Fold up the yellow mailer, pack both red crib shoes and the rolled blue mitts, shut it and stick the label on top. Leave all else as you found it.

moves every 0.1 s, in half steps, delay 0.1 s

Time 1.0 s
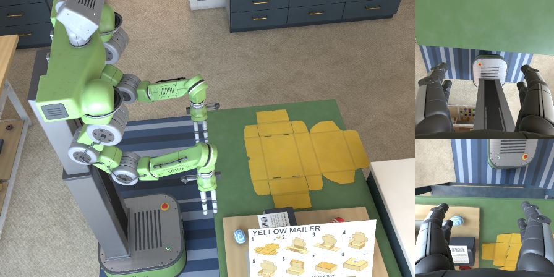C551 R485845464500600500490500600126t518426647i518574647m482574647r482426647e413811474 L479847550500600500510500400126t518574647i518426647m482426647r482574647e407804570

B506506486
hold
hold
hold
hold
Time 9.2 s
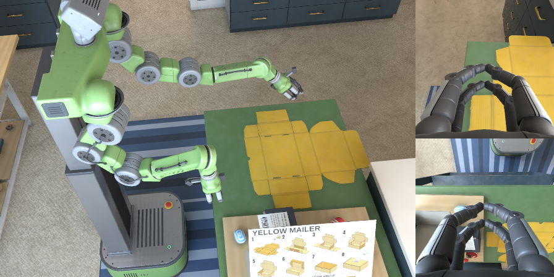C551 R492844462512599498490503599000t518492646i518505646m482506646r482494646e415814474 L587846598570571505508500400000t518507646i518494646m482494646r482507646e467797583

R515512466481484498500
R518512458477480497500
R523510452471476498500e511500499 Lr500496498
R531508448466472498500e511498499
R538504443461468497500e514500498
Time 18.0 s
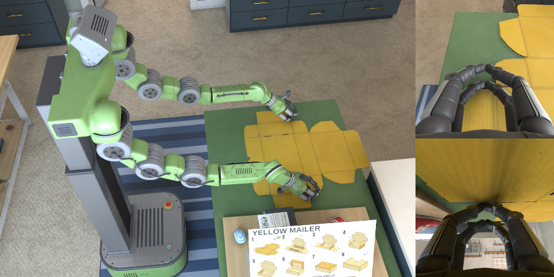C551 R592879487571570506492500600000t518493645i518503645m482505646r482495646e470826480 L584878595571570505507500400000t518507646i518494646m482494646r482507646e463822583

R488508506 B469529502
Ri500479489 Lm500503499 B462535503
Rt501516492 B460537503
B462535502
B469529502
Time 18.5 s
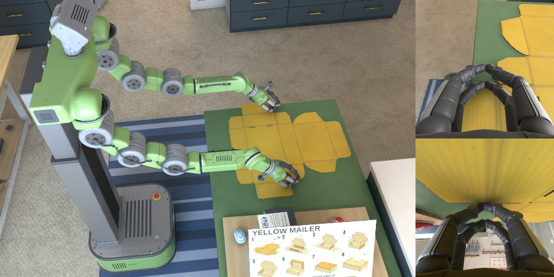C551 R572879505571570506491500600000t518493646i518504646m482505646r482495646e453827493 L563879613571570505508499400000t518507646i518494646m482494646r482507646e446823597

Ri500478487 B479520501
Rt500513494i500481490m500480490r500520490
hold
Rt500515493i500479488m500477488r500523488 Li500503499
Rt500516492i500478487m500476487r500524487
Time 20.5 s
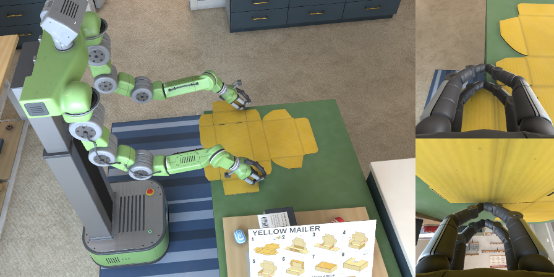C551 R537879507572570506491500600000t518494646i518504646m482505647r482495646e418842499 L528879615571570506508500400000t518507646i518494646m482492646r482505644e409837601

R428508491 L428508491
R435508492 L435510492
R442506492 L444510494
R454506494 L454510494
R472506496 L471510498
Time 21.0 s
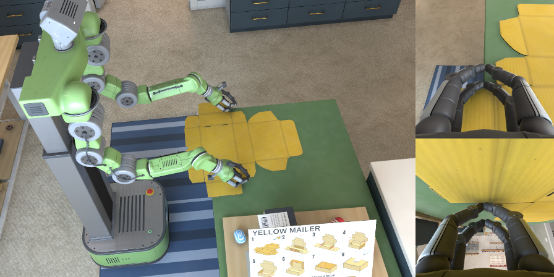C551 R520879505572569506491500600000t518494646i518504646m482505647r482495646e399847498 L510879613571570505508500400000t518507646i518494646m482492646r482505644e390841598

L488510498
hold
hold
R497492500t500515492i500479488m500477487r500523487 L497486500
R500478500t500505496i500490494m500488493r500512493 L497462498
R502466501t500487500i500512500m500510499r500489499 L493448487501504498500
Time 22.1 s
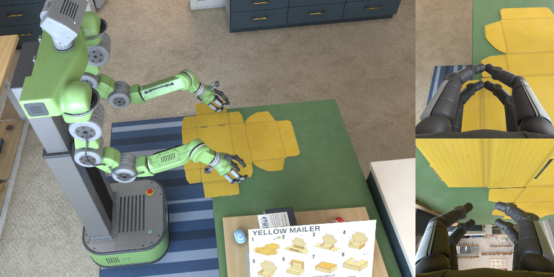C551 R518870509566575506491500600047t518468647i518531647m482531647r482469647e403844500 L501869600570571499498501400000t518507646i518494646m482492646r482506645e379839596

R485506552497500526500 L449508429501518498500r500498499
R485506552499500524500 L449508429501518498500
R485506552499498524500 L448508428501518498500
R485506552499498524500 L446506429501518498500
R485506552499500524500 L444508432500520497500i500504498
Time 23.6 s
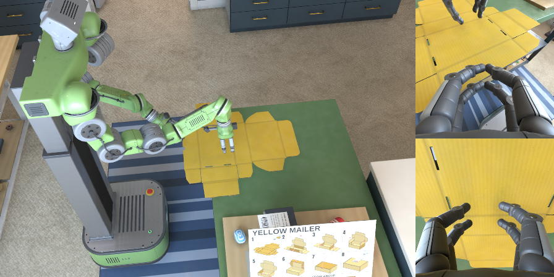C551 R505874550506600500491501600050t518467646i518533647m482533647r482467647e431823519 L448876560571560463454501411000t518507646i518494646m482493646r482506645e334831615

hold
R498502499502500501500
hold
R500502497
hold
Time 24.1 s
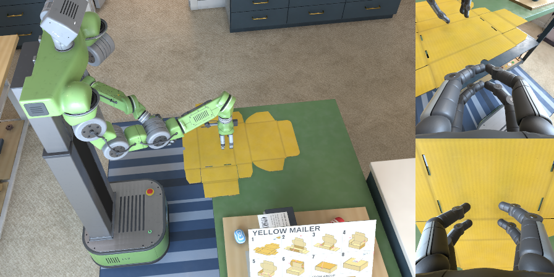C551 R504875554500600500491500600050t518467646i518533647m482533647r482467647e434820521 L442877559571557460451500413000t518507646i518494646m482493646r482506645e330829620

hold
hold
R500502497 L498504496
Li500503498e495534503
Le494534501
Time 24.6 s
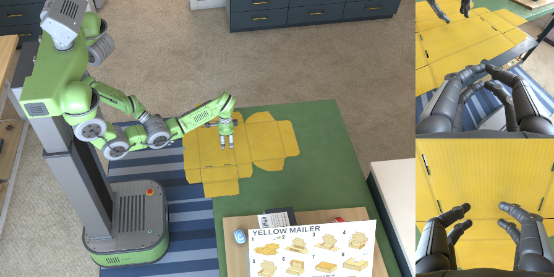C551 R504875554500600500491500600050t518467646i518533647m482533647r482467647e434820521 L442878559571557460451500413000t518507646i518494646m482493646r482506645e330829620

Lt500498499i500503499e493534499
Le493534499
Lm500504498
hold
R498510499e502494501 L500516500e498510496
R498522499 L502540501
R498528499 L502554501
R498524499 L502560501500502500500
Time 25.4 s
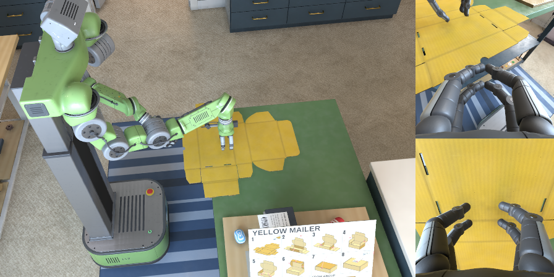C551 R504878554500600500491500600050t518467646i518533647m482533647r482467647e434821521 L442883559571557460451500413000t518507646i518494646m482493646r482506645e331832619

R498518499 L510554497
R498514499 L525542494
R498512499 L539528490
R498514499 L550512486
R500516497 L541490490
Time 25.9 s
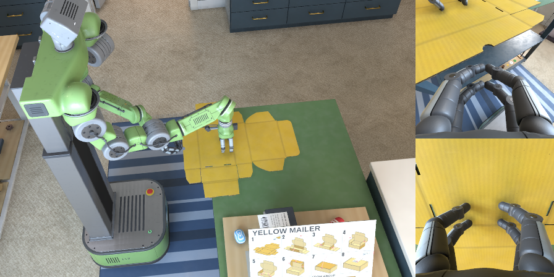C551 R504881554500600500491500600050t518467646i518533646m482533647r482467646e434822521 L447894558571557459450500413000t518507646i518494646m482493646r482506645e335837613

L521466496
R494516498 L510448497
L508442496
L512442497
Rt501501501i500502501 L518444499
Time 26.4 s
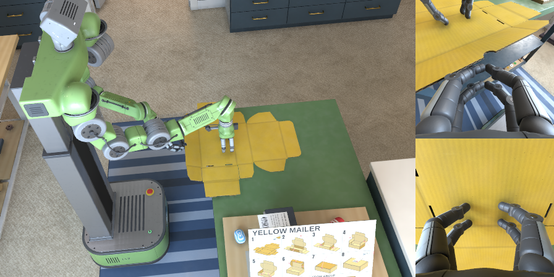C551 R504880554500600500491500600050t518467646i518532646m482533647r482467646e434821521 L453884557571557459450500413000t518507646i518494646m482493646r482506645e338838610

L530448501
L539454503
Ri500502502 L542464502503504502500
L538476504508512509500
R492520497500500500500 L533482506512520514500
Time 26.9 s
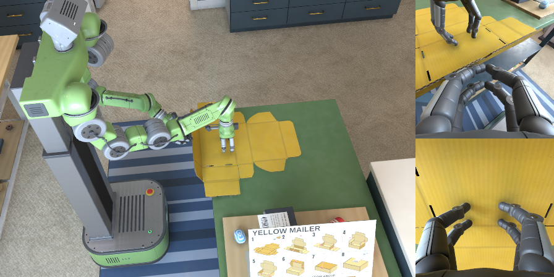C551 R504881554500600500491500600050t518467647i518532646m482533647r482467646e434821521 L462873557569559458448500414000t518507646i518495646m482493646r482506645e346840604

L531484506513526516500
Ri500503501 L529488505515528517500
L529494505516528518500
L529498502518528516500
L530502498518528516500
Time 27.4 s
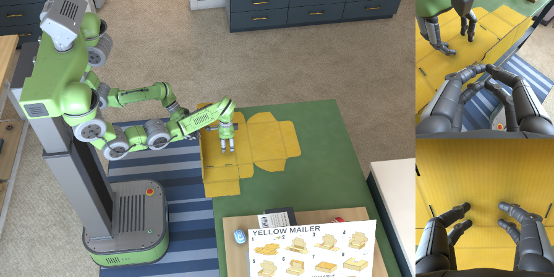C551 R504881554501600501491499600049t519467647i518532647m482533647r482467646e434822521 L469870559548574453429501429000t518507646i518495646m482493646r482506645e366841597

Ri500503501 L530504498518528516500
Rt500499500 L527506498516528515500t500498499
L524506499516528512500
L522506497515528510500
Ri500504501 L518506496512522507500i500502499m500502499
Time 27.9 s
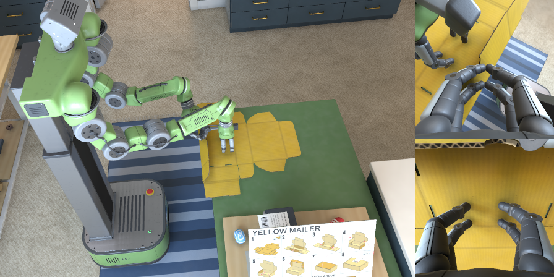C551 R504881554501600501491499600049t519467647i518532647m482533647r482467646e434822521 L475871559528584454415501448000t518507646i518494646m482495645r482507645e383838595

Rt500499500 Le541524494
Rm500499500r500500501 Le522528497
R493516499 Lr500496499e517530498
Le517530498
hold
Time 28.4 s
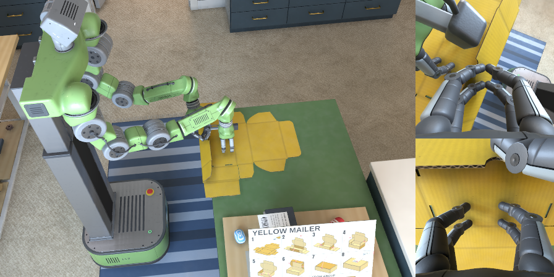C551 R504881554501600501491499600050t519467647i518533647m482533647r482467647e434822521 L477871558521587456410500456000t518507646i518494646m482495645r482508646e390837594

Lm500501499r500496498
L490502500495492496500t500501499i500500499m500498500r500499499
Ri500505501 L476502501487474490500t500512501i500488501m500485502r500512501
L465502503481464485500t500525501i500474501m500472502r500525501
L460500502477460484500t500526501i500472501m500470502r500528501
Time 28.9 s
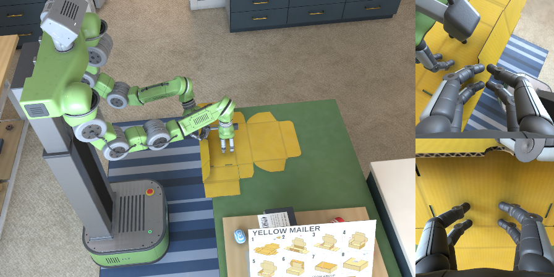C551 R504881554501600500491500600050t519467647i518533646m482533647r482467647e434822521 L474871558534582454418502443018t518519647i518485646m482485646r482517647e378839596

L462490500478464485500t500517500i500476500m500475500r500519500
L466474498487468487500t500506499i500482499m500489499
Rm500500499 L472462496495472491500m500498499r500502499
L477458494498476493500t500499500m500502500r500499500
R492502494500502503500 L502460507499482504500i500502501m500502501r500499500
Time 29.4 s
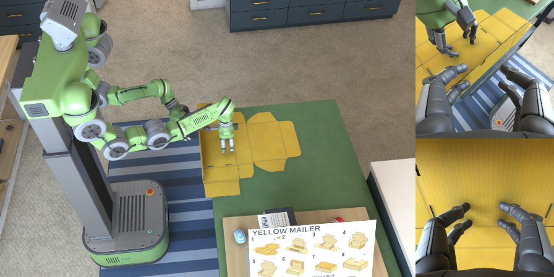C551 R504881554501600500491500600050t519467647i518533646m482533646r482467647e434822521 L466862558555572459438503422059t518535646i518460646m482465646r482535647e359838599

R493476487503508502500m500500501 L548470530496488525500i500506501m500502500r500499500
R495460465515520504500i500502501m500500501 L580478548494494536500t500499500m500501500r500499500
R493468435528538507500i500498500 L587478554495496539500i500504500m500501500
R489482414535550510500i500496499r500500499 L585478557493492538500i500502500r500499500
R487486410539552515500 L578482562490488533500t500499500i500502500r500499500
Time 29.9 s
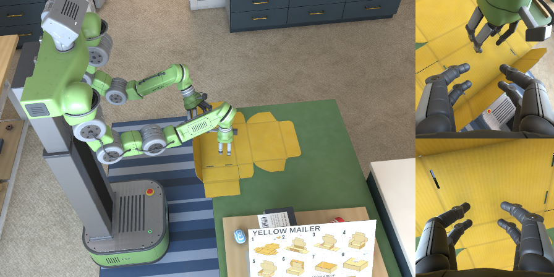C551 R502874544499599515512486598054t519467647i518536648m482533647r482467647e431822514 L483856569537583458446483418052t518534647i518465647m482466646r482534647e382833596

R485488409538552520500 L569490570484484526500r500499500
R486490412537550521500 L565500579479478519500
R487490413536548526500 L560508586474472513500e563484540
R489490414538546530500 L554514586470470509500
R487490413535544533500 L551516587468470508500
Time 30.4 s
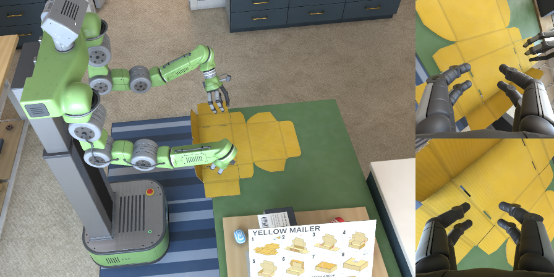C551 R499870519495584554564461567051t519467647i518533647m482533647r482467646e425821493 L503854592529579446470454416050t518533647i518467647m482467647r482534647e411822606

R487492413535542536500 L554518586467470507500
R478496421533536536500 L557518583464468507500
R462506432526528531500e499486456 L563520578459466506500
R449516452517518521500 L567524566458466505500
R442524477507508511500 L573530550458468502500
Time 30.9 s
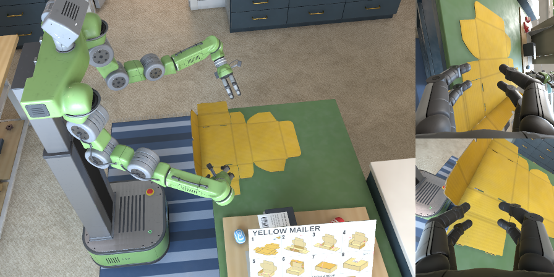C551 R491869500494565576590470533051t519467647i518533647m482533647r482467646e424817481 L520857613542559430497424435050t518533647i518467647m482467647r482533647e425818622

R452522493 L567538525464474500500
R477512500500498500500 L552550498479482501500
L540558478492490501500
L532560466
R498508499 L521548471
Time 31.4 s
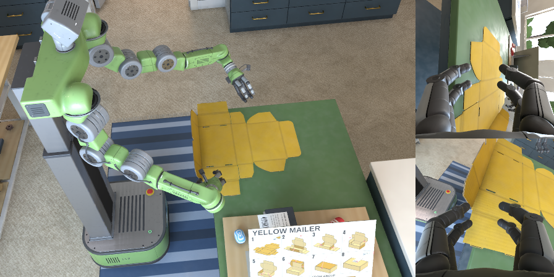C551 R485872499493565576590471532051t519467647i518533647m482533647r482467646e419818482 L535868613551545426505413451050t518533647i518467647m482467647r482533647e437814627

R497514498 L508526483
R497516500
R497516500
R497514500
R497512500
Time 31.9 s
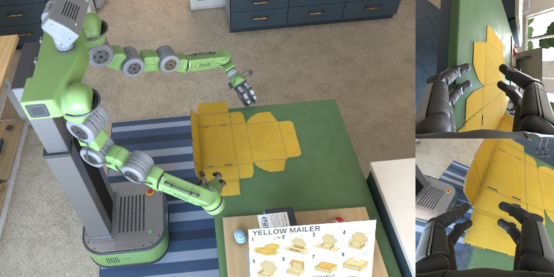C551 R485875499493564576590471533051t519467647i518533647m482533647r482467646e420820481 L536871611551546427505414450050t518533647i518467647m482467647r482533647e439814626

R497510500
R497510500
R498510499
R498506499r500499501
hold
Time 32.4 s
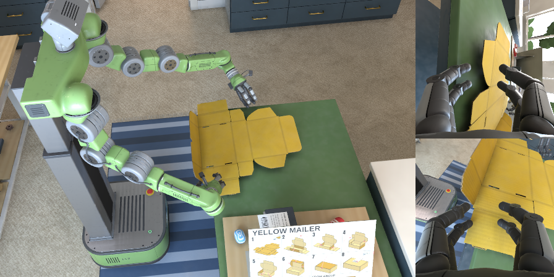C551 R484877499493565576590471533051t519467647i518533647m482533647r482468646e420821481 L536871611551546427506414450050t518533647i518467647m482467647r482533647e439814626

hold
Rr500498501
hold
hold
L500502500
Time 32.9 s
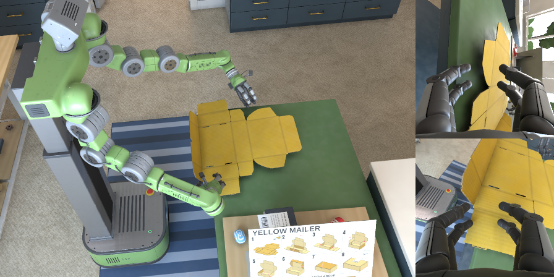C551 R484877499493565576590471533051t519467647i518533647m482533647r482468646e420821481 L536871611551546427506414450050t518533647i518467647m482467647r482533647e439814626

hold
Rr500497501 L500500500
hold
hold
R497506500
R497508500 L501502496
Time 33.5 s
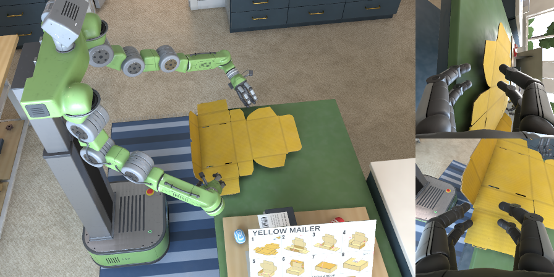C551 R485877499493565576590471533051t519467647i518533647m482533647r482468647e420821481 L536871611551546427506414450050t518533647i518467647m482467647r482533647e439814626

Re503510500 L506502474e497512485
Rr500496501 L511502450e500518472
L514502440e502512468
L517500437498502499500e506504469
L514504437
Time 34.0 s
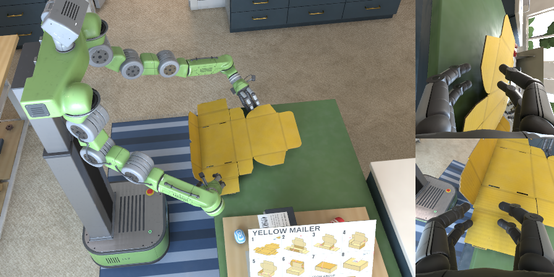C551 R484877499493565576590471533051t519467647i518533647m482533647r482468647e420822481 L539872598550546427505414450050t518533647i518467647m482467647r482533647e439817620

L515502443
R497500500r500495500 L509502466
R499496502 L502502488
R502484501
R508470503500502503500r500498500
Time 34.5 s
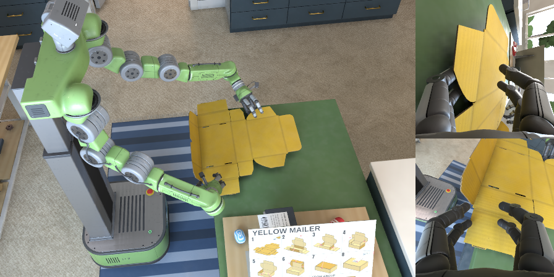C551 R485876499493565576590471533051t519467647i518533647m482533647r482465647e419821481 L541872590550545426505413450050t518533647i518467647m482467647r482533647e440818616

R524462509498510512500r500502500
R539466518498520522500r500503500e531480499 Le502494501
R553480539498530534500
R556498562496536540500
R534504583496526528500
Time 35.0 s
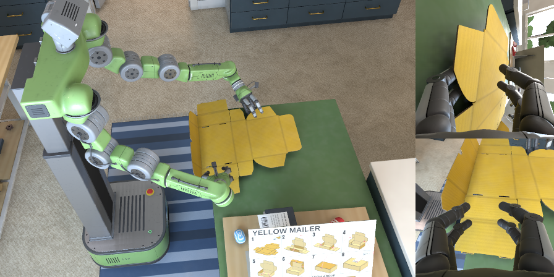C551 R495868505493564576598491516051t519467647i518533647m482533647r482466647e426817482 L541872590550545426505413450050t518533647i518467647m482467647r482533647e440818616

R507504597
R490502602500504500500
R488502603
R489504601
R492504601
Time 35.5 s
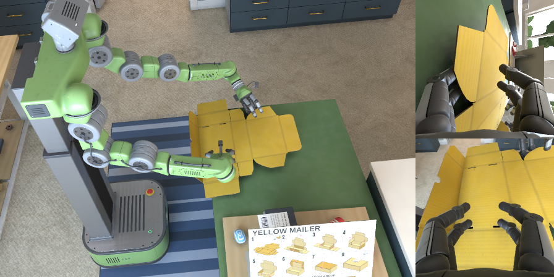C551 R496869532494565576600500508051t519466647i518533647m482533647r482466647e424818492 L541872590550545426505413450050t518533647i518467647m482467647r482533647e440818616

R491510595
R491516585
R492526565
R492532545
R496532525
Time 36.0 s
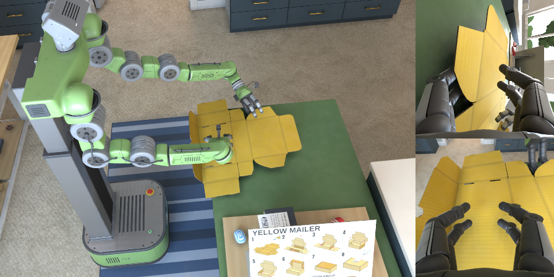C551 R494874555494565576600500508051t519466647i518533647m482533647r482466647e422822501 L541872590550545426505413450050t518533647i518467647m482467647r482533647e440818616

R498526509
R499522502
R497522500m500501500
hold
R496516499 Li500502500m500502500
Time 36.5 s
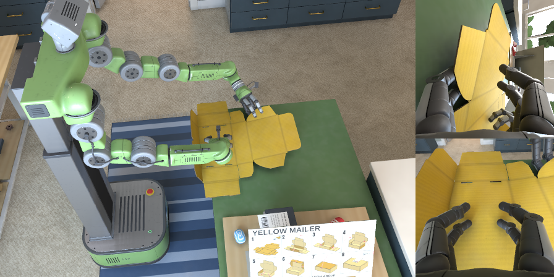C551 R495878557495564576600499508051t519466647i518533647m482532646r482466646e423823501 L541872590550545426505413450051t518533647i518466647m482465647r482533647e440818616

Rr500501500 Lm500503500
hold
Rm500502501r500502501 L501500498499500502500i500503500
L499500492487496510500m500504499
Rm500503501r500503501 L494500485475494516500e512496504
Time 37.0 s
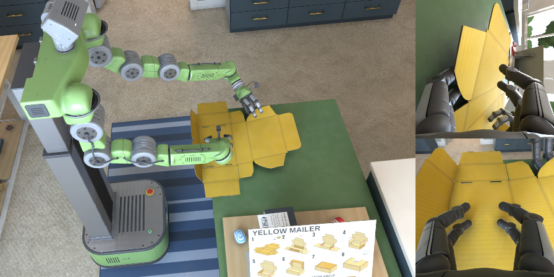C551 R495878557494565576600500507051t519466647i518533647m482532646r482466646e423823502 L541872590550544426506413452050t518533647i518466647m482465647r482533647e440818616

L488496483475504509500
Rr500503501 L480486487482514496500i500499500m500506499
Rm500503501r500503501 L475474490493522487500m500507499
Rm500504501 L466476488498530483500m500508499
Rr500504501 L463474489505532478500m500509499
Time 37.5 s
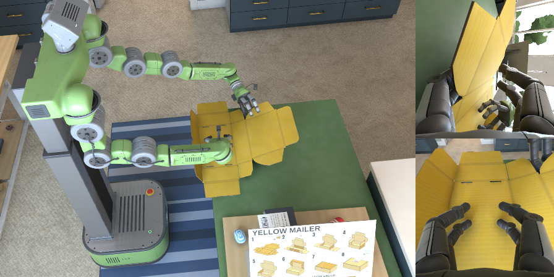C551 R495878557494565576600500508051t519466647i518533647m482532646r482466646e423824502 L536868586542532415501406465049t518533647i518467647m482463647r482533647e443816618

L462476490509532476500
L461482492511532473500m500509498
Rm500505501r500504501 L459482493511530470500m500509498e483520499
L457486496508528471500e477528497
L456492498506528469500e483520499
